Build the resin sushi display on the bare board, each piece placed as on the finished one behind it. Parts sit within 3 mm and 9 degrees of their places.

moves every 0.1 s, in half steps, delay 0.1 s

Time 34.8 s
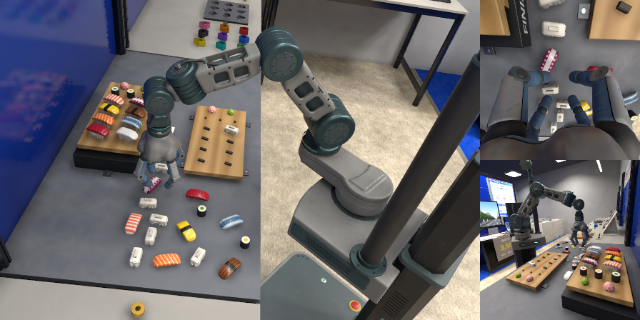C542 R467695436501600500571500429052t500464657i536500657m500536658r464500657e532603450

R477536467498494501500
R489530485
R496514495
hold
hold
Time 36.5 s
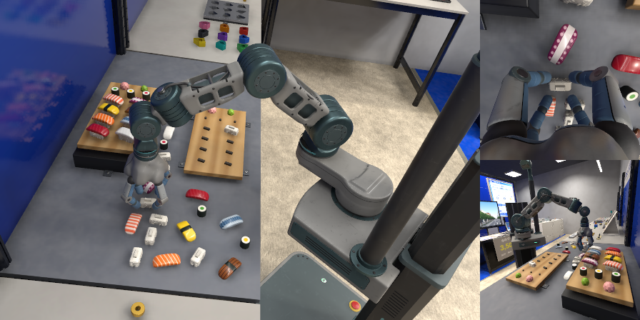C542 R461707428500600500573500432050t500465657i535500657m500534658r465500657e524609445

R500516500
hold
hold
R500500500t500505500i496500500m500495500r505500500
R500502500
Rt500505500i495500500m500495500r505500500
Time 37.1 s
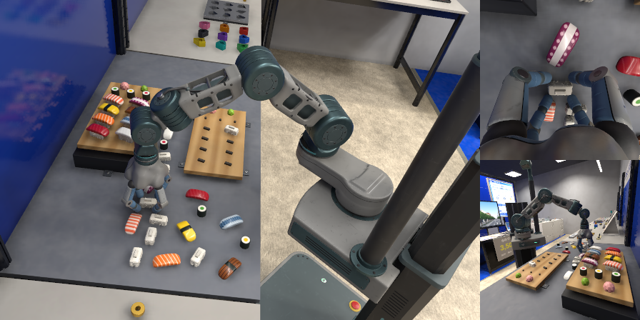C542 R461710428499600500573501432046t500468657i533500657m500533658r467500657e523611445

Rt500505500i496500500m500495500r505500500
Rt500505500i496500500m500495500r505500500
R500498500t500502500i495500500m500495500r505500500
R501482502t500502499i498500499m500497499r503500499
R504464505500502500500t500505498i493500498m500493497r507500497
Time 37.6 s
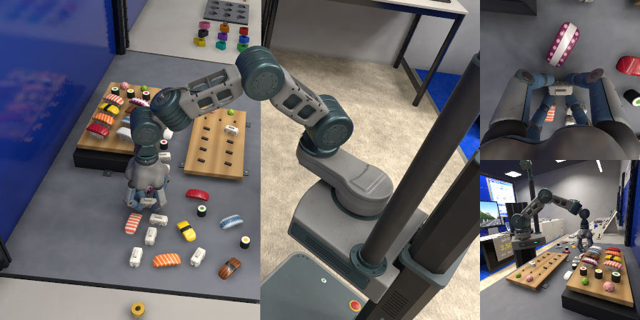C542 R461709428499600500573501432037t500472658i529500658m500528658r471500658e523611445

R514448525500506500500t500508496i489500495m500488494r512500494
R528444548500510500500t500509496i488500495m500487494r513500494
R543454570500514500500t500508497m500489495r512500495
R552468584499516498500
R555484592499518498500
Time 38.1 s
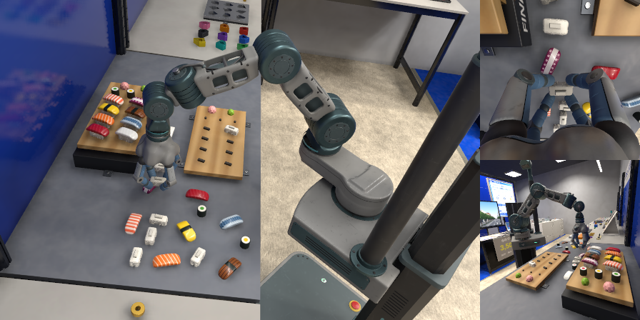C542 R468697440499600500567501426034t500473657i528500657m500526657r473500657e532603451

R555494594499520498500
R555498594500522500500
R555498592500520500500
R557500591502520499500
R555502592501518497500
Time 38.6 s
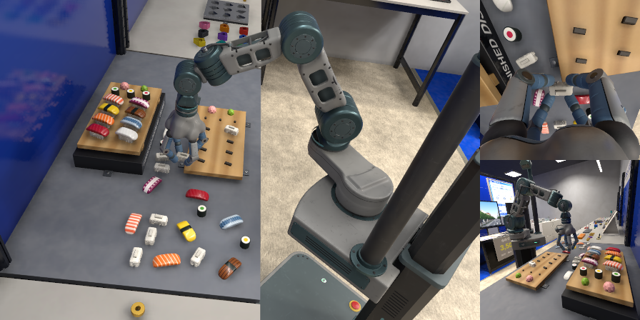C542 R483695465499600500552501415034t500473657i528500657m500526657r473500657e546596465

R550504585499516498500
R542508573500512500500
R532518553502508499500
R519524532502506499500
R509516514
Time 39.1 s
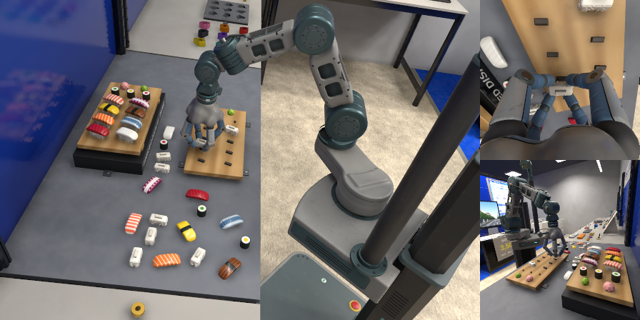C542 R494698484499600501542501409034t500473657i528500657m500526657r473500657e555594474

hold
hold
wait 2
R500500500
R499502498
R499506498
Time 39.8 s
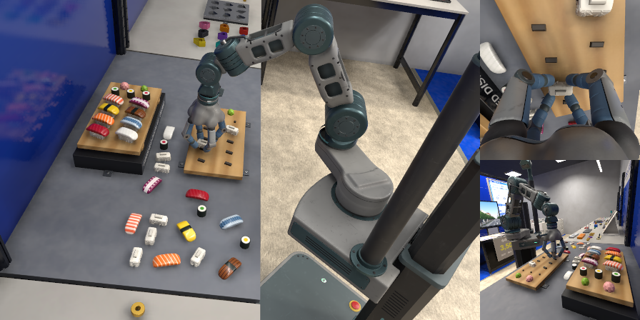C542 R495700485500600501541501409034t500473657i528500657m500526657r473500657e555594475

R499510498
R499512498
R500512500
R500512500
R500508500
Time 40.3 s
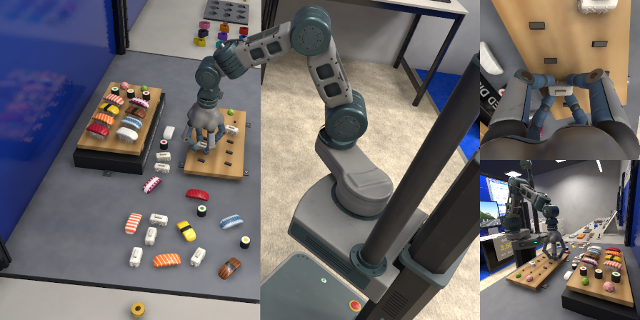C542 R495703485500600501541501409034t500473657i528500657m500526657r473500657e553595475

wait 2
Rt500504499i494499498m500495498r506499498
Rt500499500i501500500m500500501r499500500
Rt500498500i502500500m500502500r498500500
Rt500496500i504500500m500504500r496500500
Rt500493500i507500500m500507500r493500500
Rt500492500i508500500m500508500r492500500
Rt500495500i504500500m500507500r495500500
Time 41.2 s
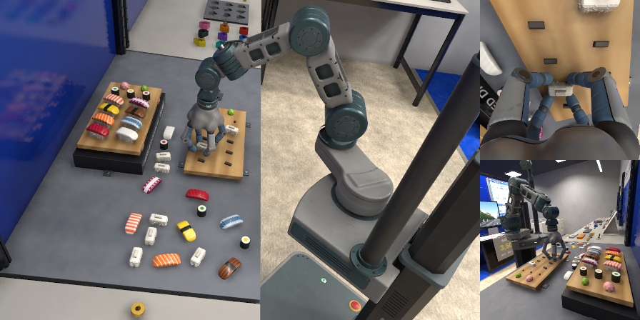C542 R495703485500600501541501409044t500467657i533500657m500531657r467500657e553595475

Rm500506500r498500500
R499486498
R498464494500502500500
R491454473500510500500m500499500
R481462441498522501500
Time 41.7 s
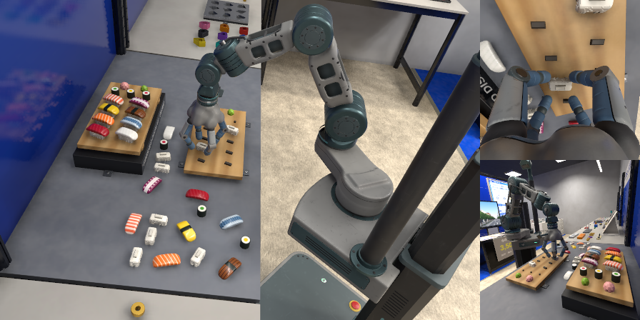C542 R495698483499600501540501408055t500464657i536500657m500538657r464500657e554594474

R471476415500530500500m500498500e492502467
R468488407499534498500e480504462
R471496410499536498500
R472500412498536501500
R473502416498536501500
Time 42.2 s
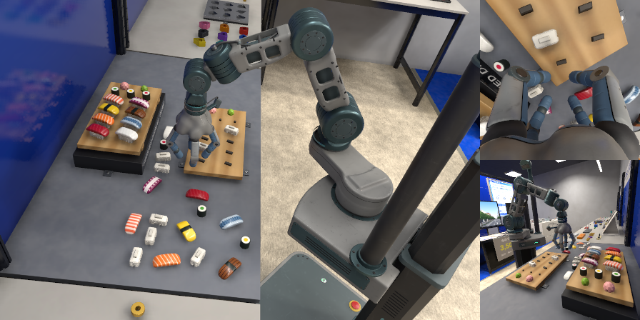C542 R487694461500600501511501401053t500464657i536500657m500536657r464500657e551593465

R475500422500538500500
R476500424500538500500
R476500424500536500500
R476500424498536501500
R473500423498538501500
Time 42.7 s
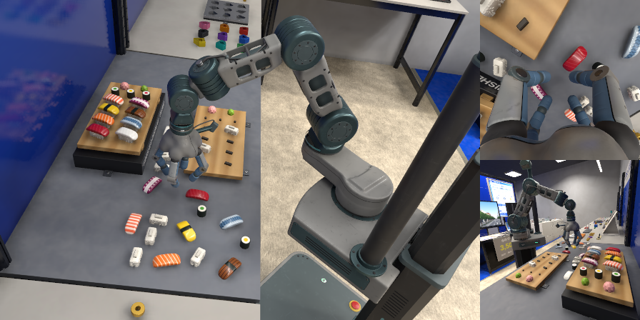C542 R481694440500600501477501403053t500464657i536500657m500536657r464500657e543595455

R475500422500538500500
R475500422500536500500
R474502418498536501500
R473506414498538501500
R473514414500534500500
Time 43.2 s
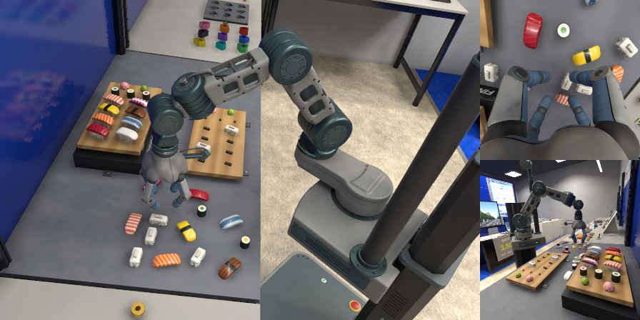C542 R473694418500600500445500417053t500464657i536500657m500536657r464500657e535598443

R474524418500530500500
R480532437501524502500
R487536460501518502500
R494530481498510501500
R498514494498504501500
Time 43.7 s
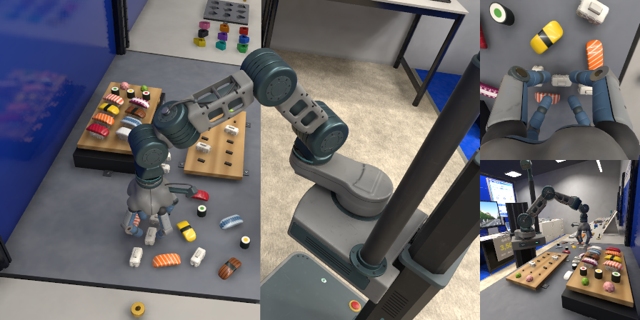C542 R468702401500600501427501432053t500464657i536500657m500536657r464500657e527604430

R500502500
hold
R500500500
R500508500
R500522500500502500500
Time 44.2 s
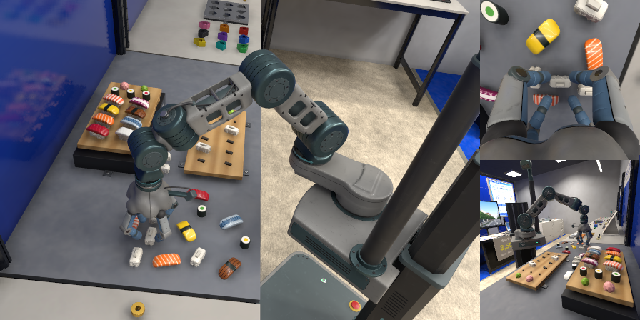C542 R468703401500600500426500432053t500464657i536500657m500536657r464500657e526605429

R499530498
R499528498
R502520499
hold
hold
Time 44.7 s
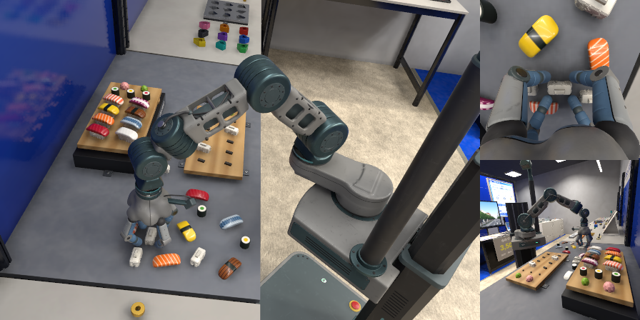C542 R468709401500600500426500433053t500464657i536500657m500536657r464500657e524607428

hold
R500502500t500504500i496500500m500496500r504500500
hold
R500502500t500504500i496500500r504500500
Rt500504500i496500500m500496500r504500500
Rt500504500i496500500m500496500r504500500
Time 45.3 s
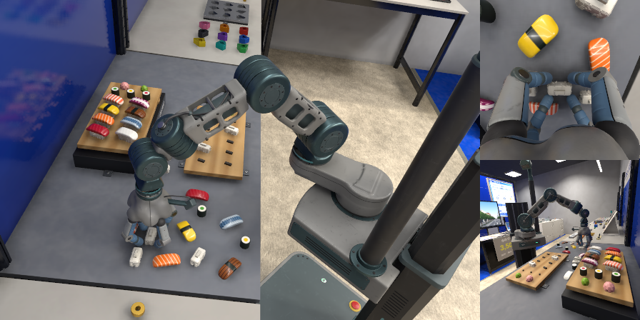C542 R468710401500600500426500433044t500469657i532500657m500532657r468500657e524608428

R501496502t500504500i496500500m500496500r504500500
R501480502500498500500t500504500i496500500m500496500r504500500
R504462505500496500500t500499500i496500500m500496500r499500500
R515448527500488500500t500502499i497500499m500497499r503500499
R532444555500478500500t500505498i493500497m500493497r508500497e546466550
R544454578500470500500t500509497i489500495m500489495r513500495
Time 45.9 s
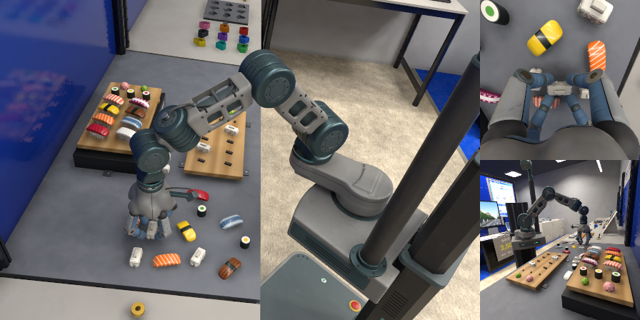C542 R469703403500600500429500430039t500471657i528500658m500529658r470500657e527604431

R551470589500464500500m500489495
R551486589500462500500
R551494589499462498500
R550498585501462497500
R547500581502462499500
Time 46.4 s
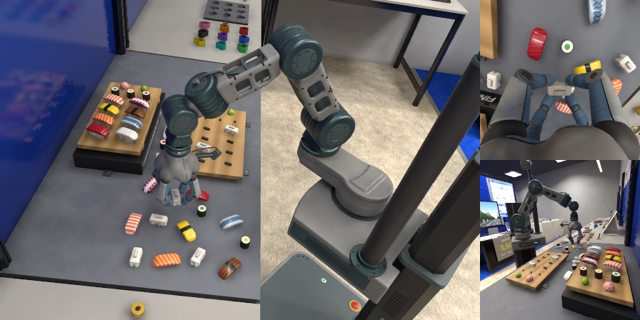C542 R482695426499600499455499411035t500473657i527500657m500527657r472500657e542595447

R547500580502462499500
R547500580500462500500
R547500580499462498500
R547500580501462497500
R547500581502460499500
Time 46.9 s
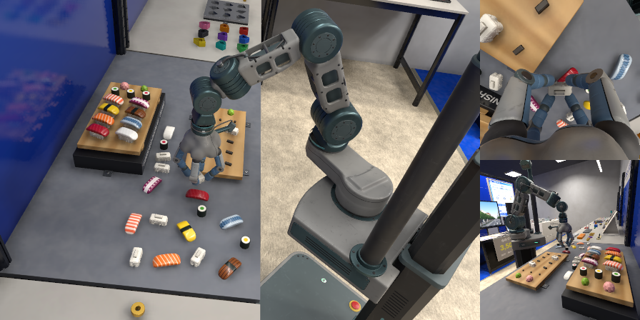C542 R495696447499600500489499401035t500473657i527500657m500527657r472500657e554591460

R550500585502460499500
R554498590500462500500
R553500592500464500500
R551504587502468499500
R546508578502474499500
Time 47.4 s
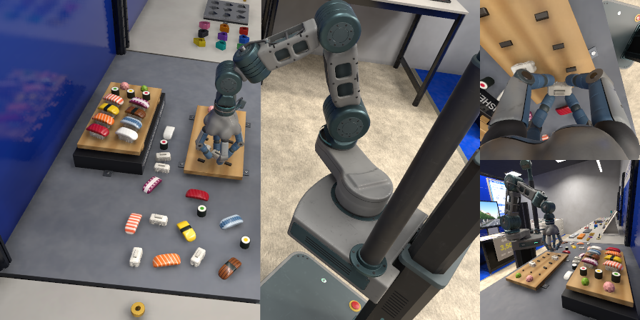C542 R509696471499600500525500403035t500473657i527500657m500527657r472500657e567588470

R533516557502482499500
R520524536500488500500
R509518514
hold
R500500500502500499500
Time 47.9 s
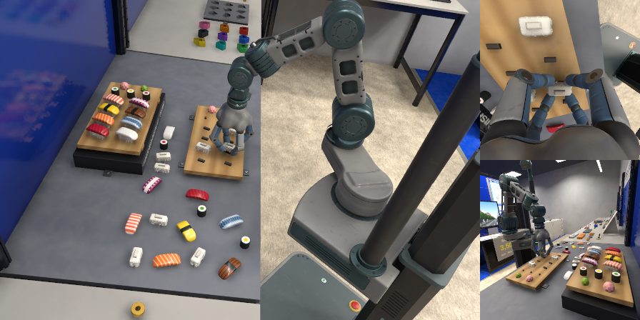C542 R516700484499600500540500408035t500473657i527500657m500527657r472500657e572588475

hold
hold
R500502500500498500500
R500506500500496500500
R500510500
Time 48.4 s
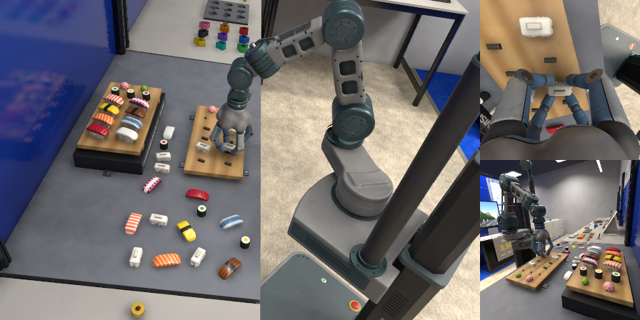C542 R516700484500600501541501409035t500473657i527500657m500527657r472500657e571588475

R500512500
R500512500
R500512500
hold
hold
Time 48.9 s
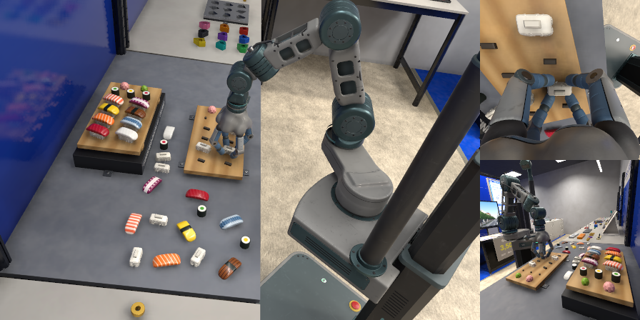C542 R516703484500600501542501409035t500473657i527500657m500527656r473500657e569589475

Rt500505498i493500497m500493497r508500497
R500502500t500502499i498500499m500498499r503500499
Rt500499500i501500500m500501500r499500500
Rt500497500i503500500m500503500r497500500
Rt500495500i505500500m500505500r495500500
Rt500492500i507500500m500507500r493500500
R500500500i507500501m500507501r493500501
Ri504500501m500503501r496500501
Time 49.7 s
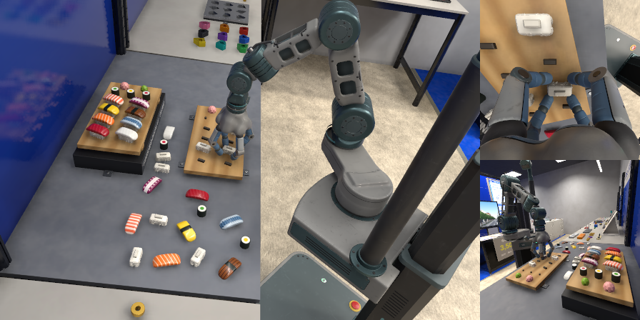C542 R516703484500600501542501409048t500466657i533500657m500533657r467500657e569589475

R500496500t500499501
R499476496
R493456490500498500500r501500500
R475456460500496500500
R455468431499494498500
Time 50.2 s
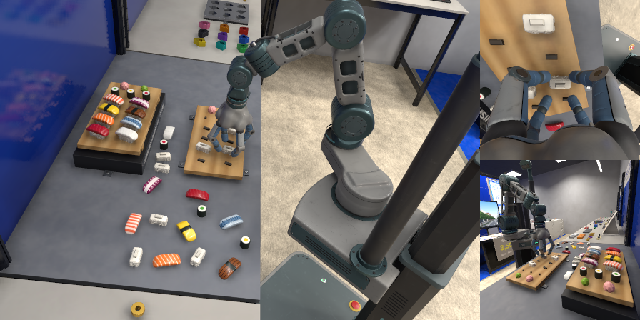C542 R515697482499600501542501409052t500464658i536500658m500535657r464500658e572588474

R443484413499492498500
R439494408500492500500
R438498406500492500500
R438500406498490501500
R439500408498490501500
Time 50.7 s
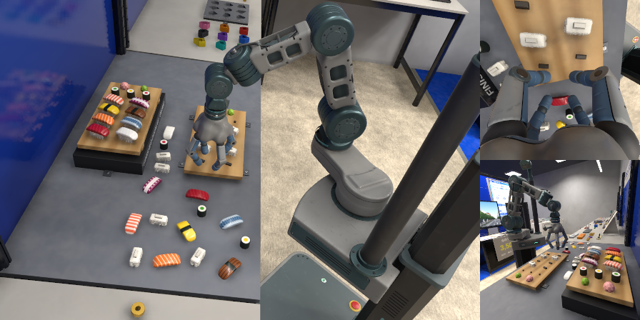C542 R499694458500600501549501413052t500464658i536500658m500535657r465500658e561589465

R439500408500490500500e445522459
R438500406500490500500
R439502408498490501500
R439504408499490503500
R442508410501490502500
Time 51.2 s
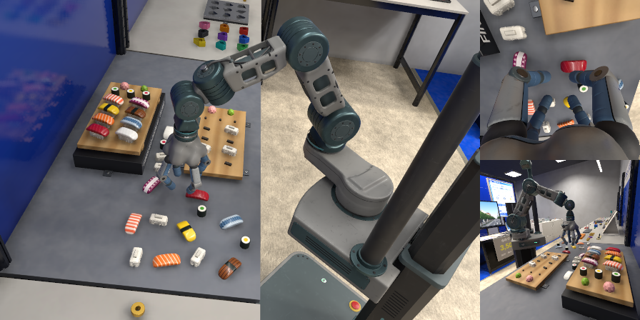C542 R483694433501600500557500418052t500464658i536500658m500535657r465500658e545595453

R447518418500492500500
R453530433498494501500
R468536453
R483534472499498503500
R494522487
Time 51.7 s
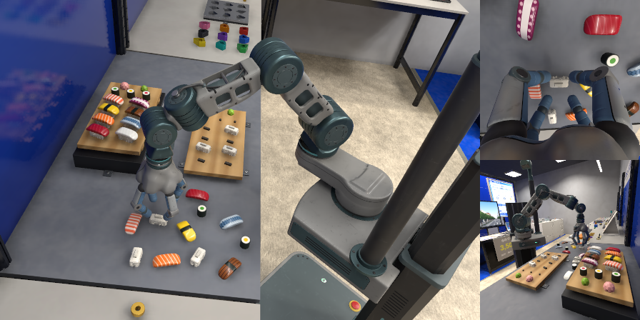C542 R471701415501600500561499421052t500464658i536500658m500535657r465500658e531603440

hold
R501500502
hold
R500502500m500501500r499500500
R501514502
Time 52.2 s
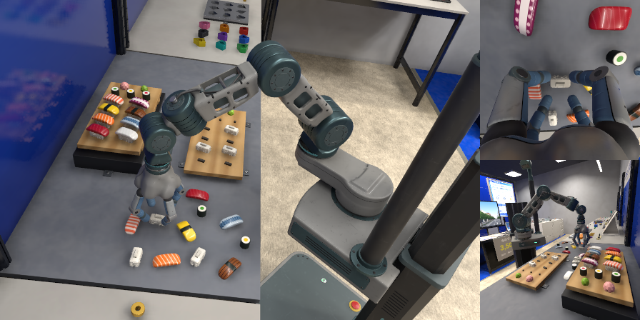C542 R471703414500600500562500421052t500464658i536500658m500535657r465500658e530604439

R501528502
R500530500
R500526500
R500514500
hold
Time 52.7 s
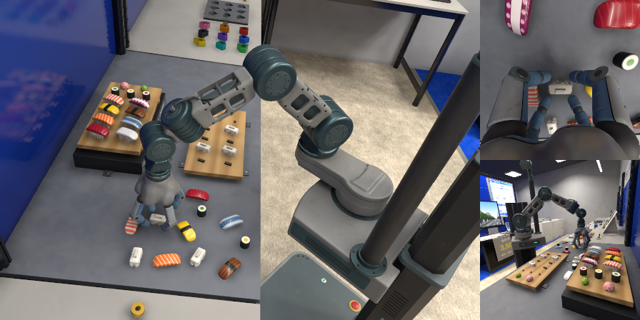C542 R471709415500600500562500421053t500464658i536500658m500536658r464500658e528606438

hold
R500502500t500506500i495500500m500495500r506500500
hold
R500502500t500506500i495500500m500495500
Rt500506500i495500500m500495500r506500500
Rt500506500i495500500m500495500r506500500
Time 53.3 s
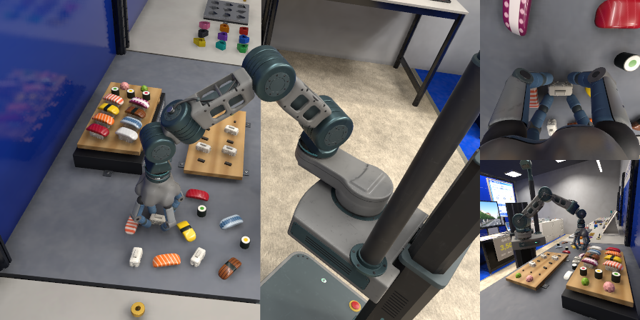C542 R471710415500600500562500421043t500470658i532500658m500532658r469500658e528607438

R500496500t500506500i495500500m500495500
R501482502t500500499i495500500m500499500r500500499
R504464505t500505498i496500498m500495498r506500497
R512448519500502500500t500508496i492500496m500490496r511500495
R523438539500504500500t500511496i488500494m500486494r515500494
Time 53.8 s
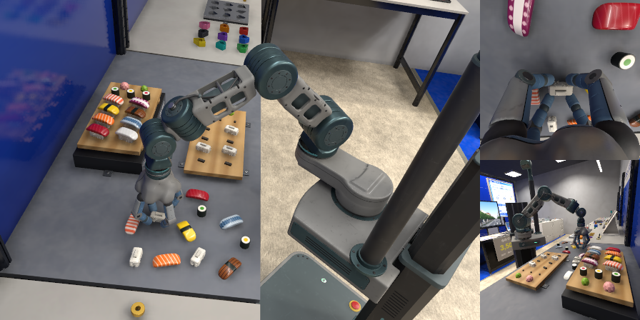C542 R471706415500600500562500421038t500473658i528500658m500529658r471500658e529605439

R535442562500504500500
R542456579500506500500m500488495
R547472588501508497500
R550482591501508497500i490500496
R553492592500508500500
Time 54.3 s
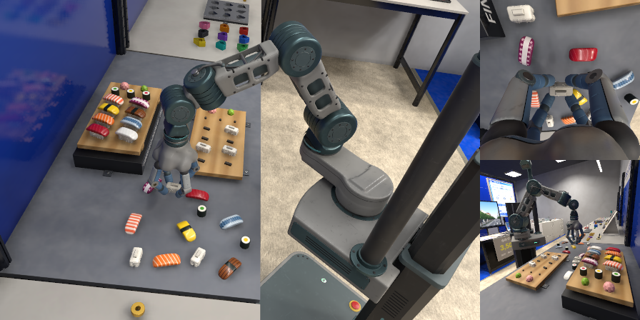C542 R480693432499600500558500418034t500474658i526500657m500528657r472500657e542595451

R553496592500508500500
R551498593499508498500
R550500591499508498500
R551500593500508500500
R551500593502508499500
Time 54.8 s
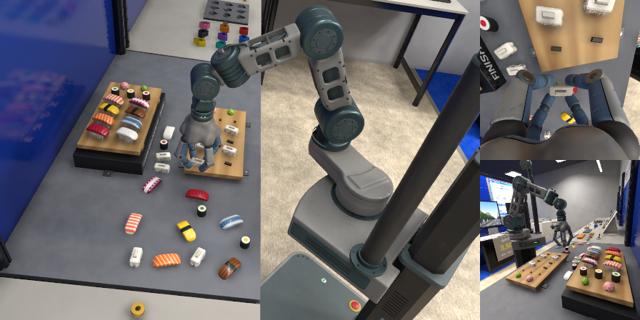C542 R494692457500600499551500414034t500474658i527500657m500528657r472500657e556590464

R551500593501508497500
R550500591499508498500
R551502593500508500500
R550506591500508500500e541502535
R545514580
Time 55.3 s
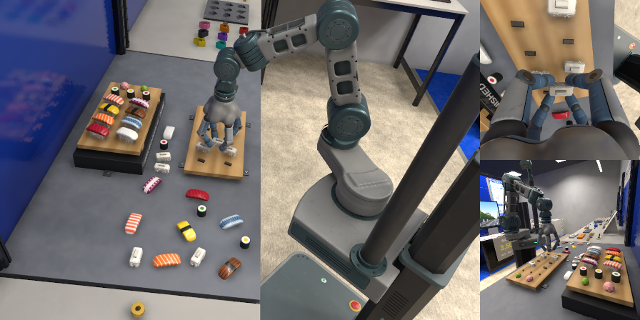C542 R508692482500600499545500411034t500474658i527500657m500528657r472500657e568588474

R538524567502504499500m499488495
R525532545502504499500m499488495
R512534524m499488495
R505522509m499488495
Rm498488495
